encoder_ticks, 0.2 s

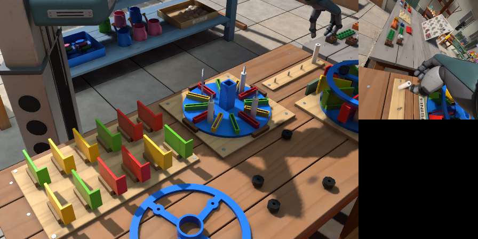R joints -6 68 61 15 0, 797 90 110, -1 0 -100, 99 10 -1, 30, tips 15 25 125, 21 69 125, 4 69 126. Torso joints 724. Base. Camera 304 -1024 680, 3 77 -64, 100 -3 0
1982,2822,2737,2216,2045,30,15,25,125,21,69,125,4,69,126,724,0,0,2048

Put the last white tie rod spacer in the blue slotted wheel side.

1980,2847,2721,2202,2043,30,15,25,125,21,69,125,4,69,126,724,0,0,2048
